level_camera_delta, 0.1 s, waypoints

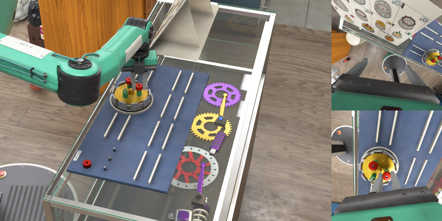R -64 1091 1406, 0 100 0, 100 0 10, 23. L -61 865 1791, 0 100 0, 0 0 -100, 110. Base. Camera 1170, 1 65 76, 100 -2 0

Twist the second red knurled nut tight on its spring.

R499499500500516500510 L500501500500500500500 B500500500
